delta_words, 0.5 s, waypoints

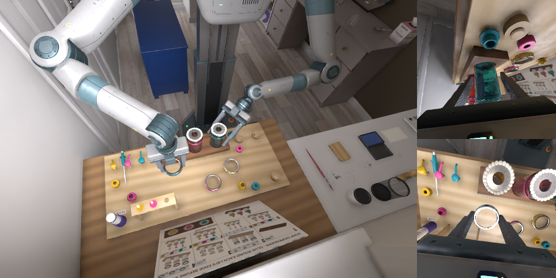R -101 697 272, 0 100 0, 96 0 29, 71. L 82 749 435, -59 53 -61, 72 0 -69, 81. Base. Camera 1656, 5 87 49, 100 -5 0

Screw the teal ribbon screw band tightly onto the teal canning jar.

R right 113 up 56 away 100 ccw 25 close 10 L right 0 B500500500
